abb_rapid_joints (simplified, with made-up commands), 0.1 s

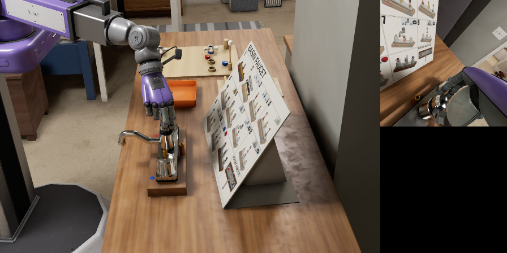R joints 28 87 98 -25 -59 46, 618 -367 133, 0 1 -100, 40 -92 -1, 24, tips 15 28 121, 24 67 122, 5 67 122, -8 29 65, -17 31 56. Torso joints 708. Camera 832 -1480 824, -11 84 -53, 99 11 -4
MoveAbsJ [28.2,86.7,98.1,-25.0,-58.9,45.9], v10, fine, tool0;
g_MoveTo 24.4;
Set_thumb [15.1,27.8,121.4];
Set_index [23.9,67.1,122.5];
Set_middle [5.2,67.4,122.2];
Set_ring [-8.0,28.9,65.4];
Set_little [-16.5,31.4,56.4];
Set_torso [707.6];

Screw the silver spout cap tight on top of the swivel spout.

MoveAbsJ [24.5,87.0,141.6,-35.7,-76.8,76.6], v1500, fine, tool0;
g_MoveTo 9.5;
Set_thumb [19.0,57.1,108.9];
Set_index [21.9,52.2,118.5];
Set_middle [5.7,53.4,116.5];
Set_ring [-8.0,28.9,63.6];
Set_little [-15.9,31.1,57.6];
